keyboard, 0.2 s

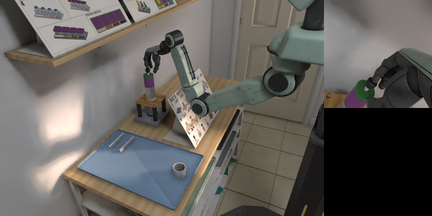R -86 533 1266, -16 97 19, -58 -25 78, 31, tips 19 32 149, 31 83 149, 8 81 150, -13 48 79. Base. Camera 877, -3 53 85, 100 6 0

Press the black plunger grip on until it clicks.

> x2 index -1 -1 0
